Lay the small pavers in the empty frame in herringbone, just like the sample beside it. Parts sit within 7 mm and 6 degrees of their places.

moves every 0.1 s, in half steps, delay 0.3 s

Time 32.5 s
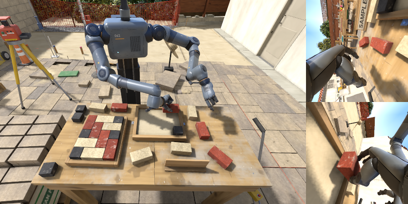C542 R536665421568573502508490599032t517514624i526579625m506545564r487542557e430615439 L599643408566574487519500598050t517499623i528409625m506456575r487460567e580594526

R498522500
R500526502
R503524505
R507518507
R503510505
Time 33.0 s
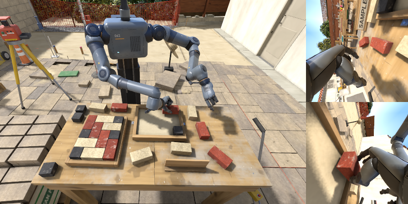C542 R536669421568573501510489599032t517514624i526579625m506545564r487542557e431616440 L599643408566574487519500598050t517499623i528409625m506456575r487460567e580594526

hold
R498500502
hold
hold
R500500502t504528494i498473493 L488500510500508500500
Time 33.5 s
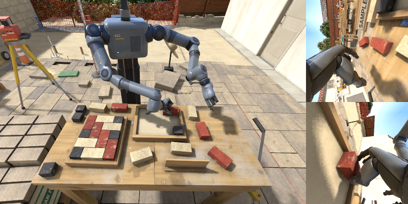C542 R537673422568573501510489599032t517514624i526579625m506545564r487542557e433616442 L599643408566574487519500598050t517499623i528409625m506456575r487460567e580594526

Rt501510499i499491499 L477500519500516500500
Rt500499500i500501500 L465498531498532500500
Rt500499500 L457498540496548501500
Rt500499500i500502500 L453504543496558501500
R500498500t500499500i500502500 L455508539496562501500
R500486500t501496500i501506500m500500502r500499502 L462520533495564503500
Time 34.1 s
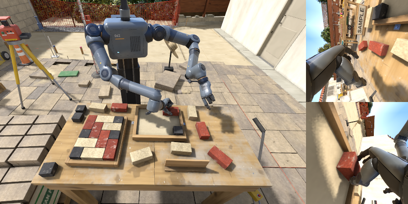C542 R537673422568573501510489599034t516512624i527580625m506545564r487542557e433616442 L595643411564574479531501595050t517499623i528409625m506456575r487460567e581589531

R496470497500504500500t501490499i501510500m500499505r500499505e476502488 L471534528495564505500
R476458484500512500500t501489499i501510500m500498507r500498506e440512482 L480542521495562505500e507466471
R450452470500522500500t500494500i500505500m500499507r500499506 L489544518497562504500e508502463
R422468455500534500500t500499500i500501500m500500506r500499505 L491548517499560504500e510534463
R406488444502542500500 L492552515499556504500e506552462
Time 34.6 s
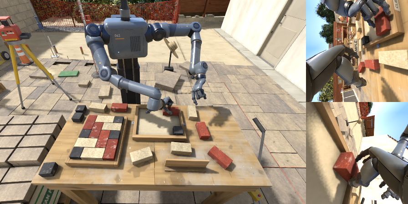C542 R537670422568573501511489599044t517506624i527587625m506545566r487541559e431616441 L583647420540573445577506564050t517499623i528409625m506456575r487460567e581571539

R398498439502546500500t500502500r500500502 L492548511499548504500
R398500439500548500500m500500501 L495542507501540504500
R398500439500552502500 L497532506502530502500
R400500440502554502500 L497522504502520502500
R400500440502554500500 L498514502500510500500
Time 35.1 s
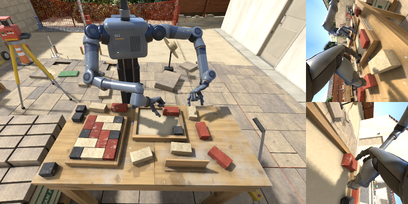C542 R516663409564574479542489590051t517500623i528592625m506544574r487540566e403624440 L579660423504572431598510517050t517499623i528409625m506456575r487460567e582579529

R402500440502556500500 L498506500500504500500
R402500440502558500500e443516556 L500502500
R402500440500560502500e460522562 L500500500
R403502438500560502500e476526563
R405500438502560500500e493530560
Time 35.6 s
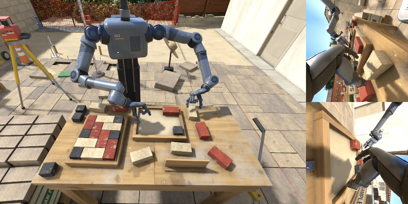C542 R489663392545575452580489559050t517501623i528592625m506544575r487540566e378627451 L578665424492573432599511500050t517499623i528409625m506456575r487460567e582586524

R405502436502562500500
R405502436502564502500
R403502436502564502500
R403502434502562500500
R403502434502562500500e557528521
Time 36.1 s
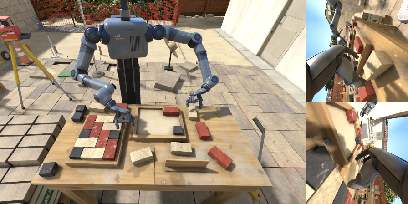C542 R461663375513576437599489507050t517501623i528592625m506544575r487540566e372634467 L578665424492573432599512500050t517499623i528409625m506456575r487460567e582586524

R405502434502562500500
R405504434502560500500
R405502432502560500500
R403504432502558500500
R403502432502556500500
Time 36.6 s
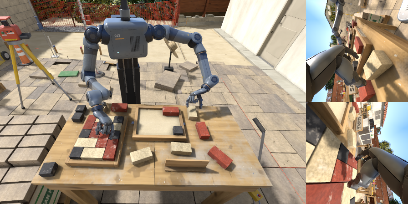C542 R433663358477578441587489452050t517501623i528592625m506544575r487540566e384641473 L578665424492573432599512500050t517499623i528409625m506456575r487460567e582586524

R403502432502556500500
R406502430502554500500
R406502430502550500500
R405502432502548498500
R412504440500542498500
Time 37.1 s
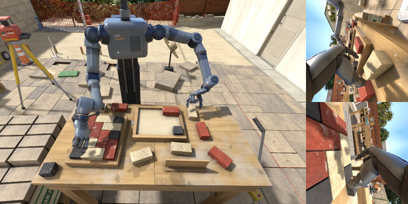C542 R405663340452579462550489414050t517501623i528592625m506544575r487540566e396639463 L578665424492573432599511500050t517499623i528409625m506456575r487460567e582586524

R422504445500536500500
R442510458502526500500
R460512469500518500500
R478512484500510500500
R491506493500504500500
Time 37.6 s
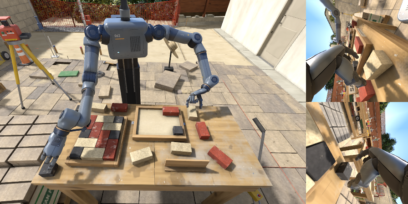C542 R380664324441580485511489401050t517501623i528592625m506544575r487540566e399626443 L578665424492573432599511500050t517499623i528409625m506456575r487460567e582586524

hold
hold
hold
hold
hold
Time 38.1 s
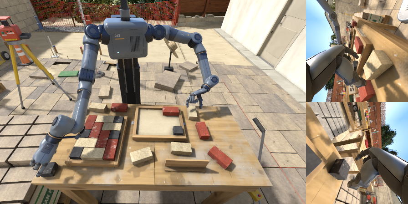C542 R374666320440580491501490401050t517501623i528592625m506544575r487540566e400619436 L578665424492573432599512500050t517499623i528409625m506456575r487460567e582586524

L500512502t500496500i499504500
L500524502500500498500t500494500i499506500
L500536502t500494500
L502542500t500494500i499506500
L500540502t500495500i499505500
L500530500t500496500i499505500
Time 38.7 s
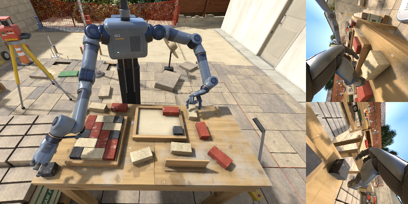C542 R374666320440580491502490401050t517501623i528592625m506544575r487540566e400619436 L578669424492573432599511500044t517495623i527413625m506456575r487460567e582587523

L500518500t500497500i499505500
L500510500t500497500i500501500
Lt501496500i500505500
Lt501483498i498519497m500500498r500500498
Lt502471495i497531492m500500497r500500497
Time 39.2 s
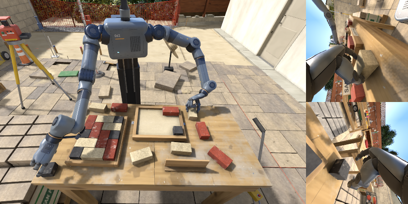C542 R374666320440580491502490401050t517501623i528592625m506544575r487540566e400619436 L578677424492573432599511500035t517489623i527419625m506456575r487460567e580594521

Lt503466493i497534490m500500497
Lt504464492i497536489m500500497r500500497
Lt505464491m500500497r500500497
Lm500500497r500500497
L498498500i497534489m500500497r500500497
L498492500
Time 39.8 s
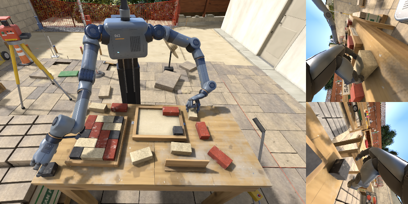C542 R374666320440580491502490401050t517501623i528592625m506544575r487540566e400619436 L578677425492573432599511500032t515487623i526422625m506456571r487460563e580594521

L496480499m500500497r500499497
L498460500498498500500
L496440497t507464491m500500497
L485426492500498500500m500499498r500499499
L470416483500496500500
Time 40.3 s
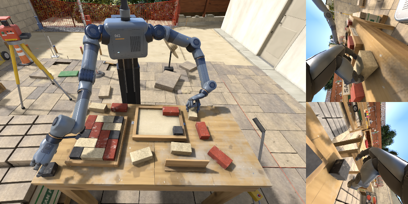C542 R374666320440580491502490401050t517501623i528592625m506544575r487540566e400619436 L578676425492573432599511500032t514487624i526422625m506456567r487459559e581593521

L450426470500496500500
L434446459500496500500
L425470450500494500500
L423486447498494500500
L423498451498496502500
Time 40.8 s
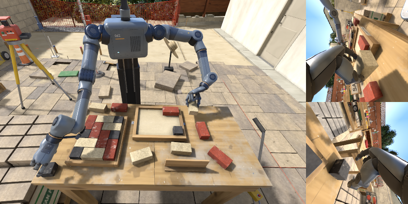C542 R374666320440580491502490401050t517501623i528592625m506544575r487540566e400619436 L572658420494573432599511503032t516487624i526422625m506455564r487458557e583581525

L430502455500496502500
L439508462
L452512470498498500500
L467514481
L478512488500498500500
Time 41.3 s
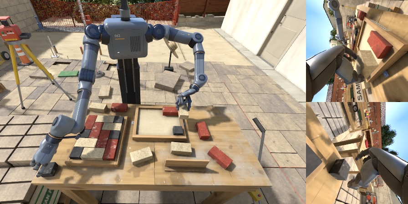C542 R374666320440580491502490401050t517501623i528592625m506544575r487540566e400619436 L552656407497573432599511508032t516487624i526422625m506455564r487458557e582585518

L489504494
L496500497
hold
hold
hold
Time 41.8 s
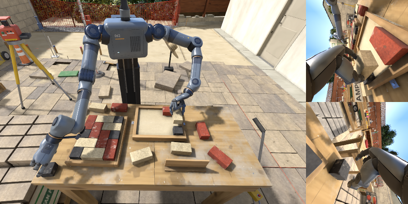C542 R374666320440580491502490401050t517501623i528592625m506544575r487540566e400619436 L544659401499573432599511510032t516487624i526422625m506455564r487458557e581590513

hold
L497496504
L497494504
hold
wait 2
L500502502500498500500
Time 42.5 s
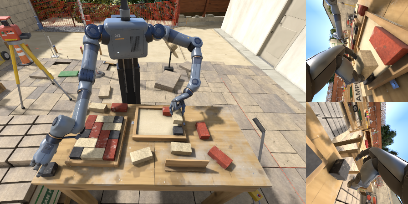C542 R374666320440580491502490401050t517501623i528592625m506544575r487540566e400619436 L544659401499573432599511510032t516487624i526422625m506455564r487458557e581590513

L500508502500496502500
L499510504
L500508502
L500512502
L498518502
L498518502
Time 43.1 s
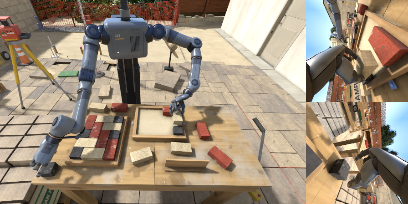C542 R374666320440580491502490401050t517501623i528592625m506544575r487540566e400619436 L544661401499573432599512511032t516487624i526422625m506455564r487458557e581591513

L500518502
L500518502
L500518502
L502518502
L506518503
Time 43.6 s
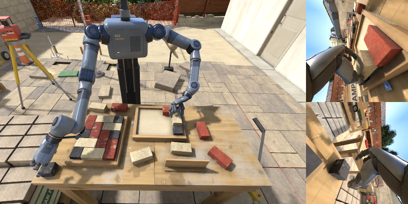C542 R374666320440580491502490401050t517501623i528592625m506544575r487540566e400619436 L544666401499573432599512511032t516487624i526422625m506455564r487458557e580595512

L506512501
L502504500
hold
L502498502
hold
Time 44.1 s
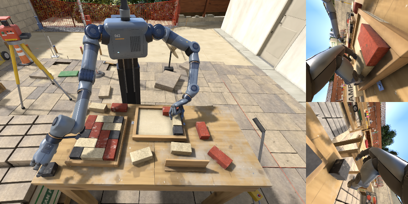C542 R374666320440580491502490401050t517501623i528592625m506544575r487540566e400619436 L545672401499573431599512511032t516487624i526422625m506455564r487458557e578599512

hold
R500510502t500504500i500498500 L502498500498500500500t505472494i498527493
R500524502t500507500i500495500 Lt501490499i499509499
R500534502 Lt500501500i500499500
R500538500t500506500i500495500
R500536500t500505500i500495500 Lt500502500i500499500
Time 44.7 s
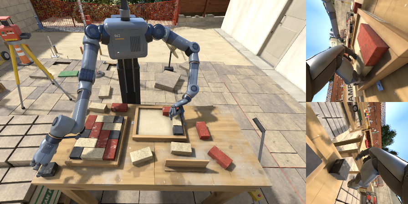C542 R374667320440580491501490401049t517502623i528591625m506544575r487540566e400619436 L545672401499573431599512511033t516487624i526422625m506455564r487458557e578599512

R500528500t500505500i500495500 L500498502t500503500
R500518500t500504500i500495500 L500490502t500506500i500496500m500500502r500501501
R500510500t500499500i500495500 L502476500t500509500i501490500m500501505r500501505
Ri500495500 L517460495t500509500i501487500m500501507r500501505
R500502500502500500500t501505500i500494499 L536452488t501505500i501494500m500501507r500501506
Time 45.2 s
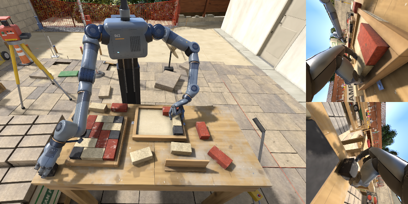C542 R374676320440580491501490401037t517510623i527583625m506544575r487540566e401617434 L545672401499572431599512511037t516490624i527418625m506455564r487458557e578599512

Rt501520498i498481497m500500497r500500498 L564464478i500500499m500500505r500501505e506472485
R500500502t502533494i497470492r500500497 L584484469498498500500i500502500m500500503
Rt502535492i497467490m500500497 L592496466i500501500m500499502r500500502
R500500500t504537491i497465489m500500497r500500497 L592500468498500498500r500500501
Rt506536491m500500497r500500497 L588498467498500498500m500500501
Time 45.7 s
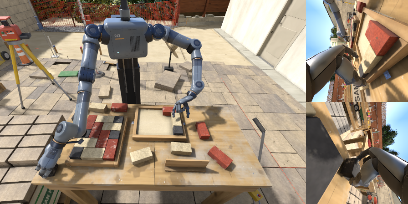C542 R374677320440580491502490400034t517511623i526579625m506544574r487540566e402615433 L553662399499572431599512511051t517500624i528408625m506457573r487460564e580593511

R500498500t508536491i497465489m500500497r500500497 L580500470498498500500
R500490498m500500497r500500497 L567506474498498500500
R502476500500498500500 L556510479
R506452503500490500500m500500497r500501497 L543512487498498498500
R512434512500482500500 L528510492
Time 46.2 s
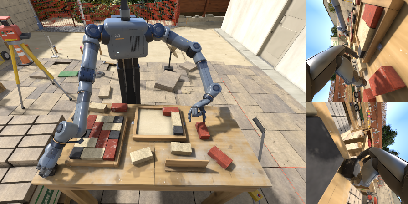C542 R374677320440580491501490400031t513513623i526578625m506544569r487540561e401616433 L577662390500571429599512512051t517500624i528408625m506456575r487460566e577596500

R532422529498472500500 L515506496
R552422545500462500500t508536491m500501498r500501499e496560566 L506504501
R571438560500454500500e497558572
R588458569500450500500e490552575 L502500500
R597478576500446500500
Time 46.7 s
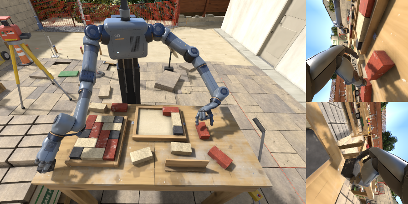C542 R377665322442580483514490402031t514513623i526578625m506544565r487541557e398625442 L586665386501570429599511512051t517500624i528408625m506456575r487460566e572600491

R599488577500442500500
R597496578500438500500
R597498576500436500500
R599500577502436500500
R599500577502434498500
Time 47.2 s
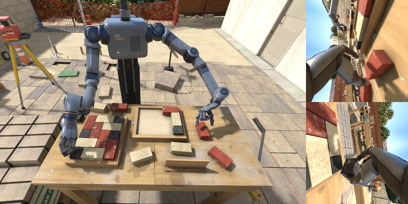C542 R401655340456579458558490419032t516513624i526578625m506545564r487542557e394639462 L587665386501570429599511512051t517500624i528408625m506456575r487460566e571600490

R598500574502432498500
R598500574500432498500
R596500574502432498500e462486496
R596500574502432498500e474484484
R598500572502432498500e482482471
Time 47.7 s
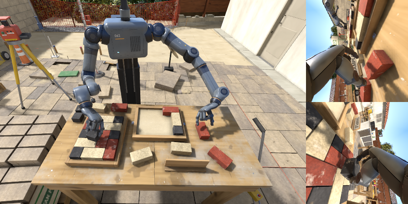C542 R428654359487579440594491467032t516513624i526578625m506545564r487542557e381640473 L587665386501570429599511512051t517500624i528408625m506456575r487460566e571600490

R598500570502432500500e494482461
R596500570502432500500e507484455
R596500570502432498500e522486451
R598500570502434498500
R600498569502436500500
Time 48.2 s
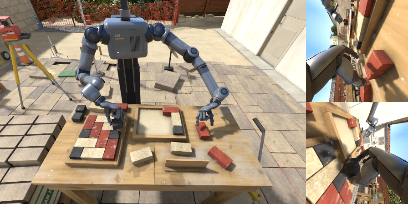C542 R455655379524579444596491528032t516513624i526578625m506545564r487542557e375636468 L587665386501570429599511512051t517500624i528408625m506456575r487460566e571600490

R600498569502438500500
R599498568502440500500
R599500568500444500500
R599498568500446500500
R591502565500452500500
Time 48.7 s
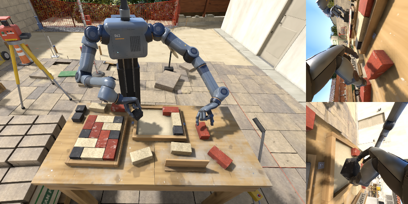C542 R482655398551580468563490577032t516513624i526578625m506545564r487542557e385632454 L587665386501570429599511512051t517500624i528408625m506456575r487460566e571600490

R582508558500460500500
R564516545500470500500
R544518531500478500500
R523514518500486500500e524484488
R511506508500494500500e506484485
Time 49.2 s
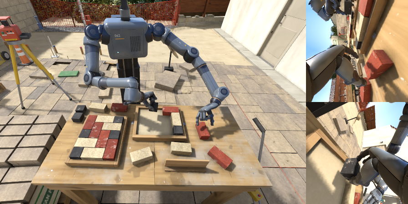C542 R508656416560580495521490597032t516513624i526578625m506545564r487542557e406627444 L587665386501570429599511512051t517500624i528408625m506456575r487460566e571600490

R502502502e498492489
hold
hold
hold
R500506502502502500500
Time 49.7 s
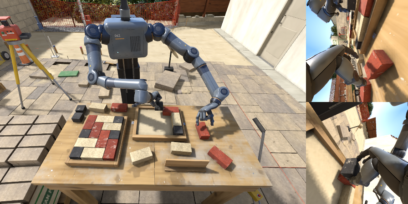C542 R515659421560580502509490599032t516513624i526578625m506545564r487542557e412623441 L587665386501570429599511512051t517500624i528408625m506456575r487460566e571600490

R500514502502504498500
R500522502e494500499
R500528500e493492491
R500526500e497492493
R498524500
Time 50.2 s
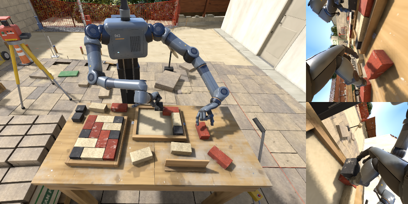C542 R515661421561579502511489599032t516513624i526578625m506545564r487542557e412624441 L587665386501570429599511512051t517500624i528408625m506456575r487460566e572600490

R500520502
R500520502
R503520505
R505518507
R505512507
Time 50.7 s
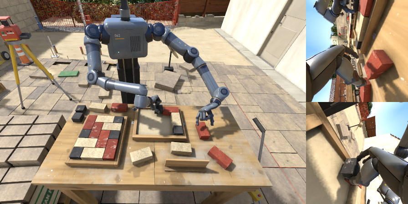C542 R515668421561579502511489599032t516513624i526578625m506545564r487542557e412623441 L587665386501570429599511512051t517500624i528408625m506456575r487460566e571600490

R502506502
hold
hold
hold
R500500500t503519498i498481497 L500512502t500496500i500506500
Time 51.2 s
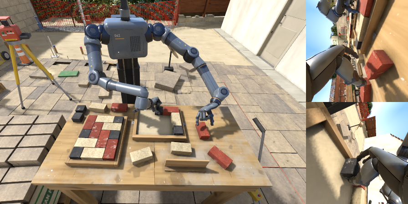C542 R516673422561579502511489599032t516513624i526578625m506545564r487542557e413624442 L587665386501570429599511512051t517500624i528408625m506456575r487460566e571600490

R500500500502500502500t499500500i500499500 L500526500
Rt500499500i500501500 L500538500t500496500i500505500
R502500500t500499500i500501500 L500542498t500496500i500505500
Rt501499500i500501500 L500540500t500496500i500505500
R500498500t500498500i500502500 L498532500i500505500
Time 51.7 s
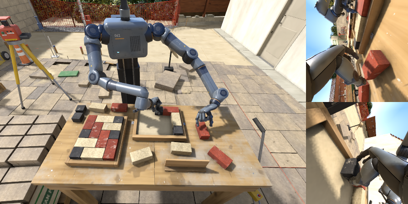C542 R516673422560580502511489599035t516511624i527580625m506545564r487542557e414624441 L587669386501570429599511512045t517496624i527414625m506456575r487460566e570602489

R498488502t501492500i501508500m500499504r500499504 L500520500t500497500i500505500
R496474501498502498500t500489500i501513500m500499507r500499505 L500510500i500505500
R477458502t501492500i501509500m500499507r500499505 Lt500497500i500500501
R453450503500502500500t500497500i500503500m500500506r500499506 Lt500497500i500499500
R424464504m500500504 Lt500497500
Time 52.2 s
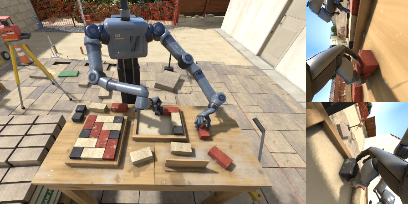C542 R516671423560580502511489599043t517505624i527586625m506544566r487541559e414624441 L587677386501570429599511512037t517492624i527420625m506456575r487460566e562608482

R404486507502502502500t500501500m500500503 Lt500496500
R394498507502502502500 Lt500489499i499513498m500500499r500500499
R391502509502502502500r500500501 Lt501476497i498526495m500500497r500500497
R392502507500502502500 Lt503466492i497535490
R394500507500502502500 L500498500t503466492m500500497r500500497
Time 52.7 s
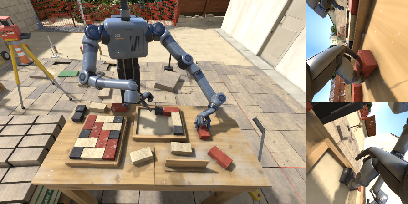C542 R498662424560580500513489599051t517500624i528592625m506543574r487540566e397626443 L587677386501570429599511512035t517489624i527419625m506456575r487460566e561609481

R394500507502504502500 L500490500t504463490i497534489m500500497r500500497
R394502507501504504500 L498478500t505463491m500500497r500500497
R397502508e421474536 L496458499500494500500m500500497r500500497
R401500511500502502500 L490440500500488500500
R407500510 L469430501498480500500m500500497r500499497e557464588
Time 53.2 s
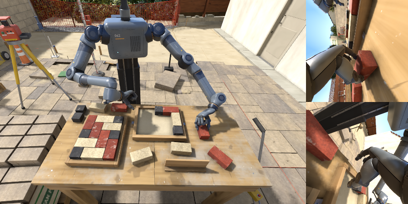C542 R469663426558581498517490598050t517501624i528592625m506543574r487540567e373626453 L587677386501570429599511512032t515487623i526422625m506456570r487460562e562608482

R414500509502502502500 L447430502498472500500e546472590
R414500507502502502500 L428436497498466500500t506464491m500500497
R404500507500504502500 L402450493498460500500r500499499
R395502508500504502500 L382468491500454500500
R394500507500502502500 L370480491498448502500t507464491m500499498r500499499
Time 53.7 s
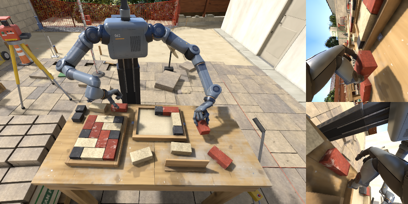C542 R444663428557582497519490598050t517501624i528592625m506543574r487540567e354618463 L580662385515570431595510531032t515487624i526422625m506456566r487459558e575600501

R395502508500502502500 L370486487496446501500e502454450
R406504507502502502500 L374494490498444502500e485486427
R420508506502502502500 L378500493502442500500e467522414
R439512504 L378502493502442500500e446552404
R459514504500500502500 L376500490500444498500e423566397
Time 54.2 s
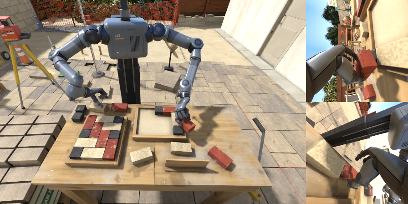C542 R417663430555583495522491597050t517501624i528592625m506543574r487540567e340607476 L550656383544570443571512570033t516488624i526422625m506455563r486458556e580589502

R477510502 L376500489500446498500e401570395
R490506500 L379502487500448498500e382566402
L384510488500454500500e372558415
L394516491500460500500e373544433
L414524494500468500500e386532452
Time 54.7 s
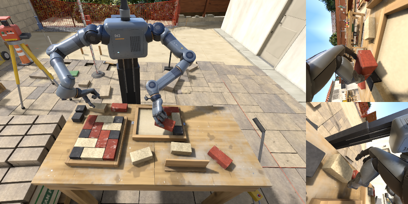C542 R405665431554584495523491597050t517501624i528592625m506543574r487540567e336602482 L519657381566570474526511596033t517488624i526422625m506455563r486458556e563601478

L432524495500476500500
L454522497500484500500
L472514500500490500500
L486508500500494500500
hold
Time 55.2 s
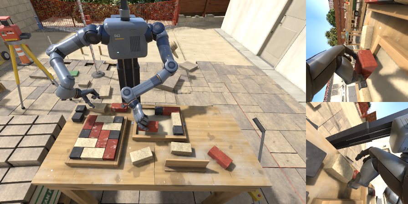C542 R404666431554584495523491597050t517501624i528592625m506543574r487540567e336602482 L496663380571570496495511599033t517488624i526422625m506455563r486458556e533612462

hold
hold
L498502502502498498500
L498510502
L498518502502498498500
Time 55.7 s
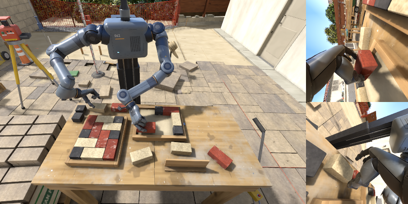C542 R405666431554584495523491597050t517501624i528592625m506543574r487540567e336602482 L494665380571570499491510599033t517488624i526422625m506455563r486458556e526614461

L500524500
L494524497
L493518495
L494510497
L498504500
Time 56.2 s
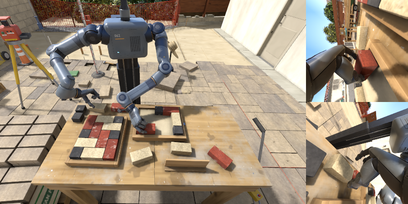C542 R405666431554584495523491597050t517501624i528592625m506543574r487540567e336602482 L494670380572569501490509599033t517488624i526422625m506455563r486458556e523615461

hold
hold
R500510502t500502500i500498500 L500500500t504472494i498527493
R500524502t500504500i500496500 Lt501490499i499509499
R502534500t500504500i500496500 L500500502500500498500t500501500i500499500
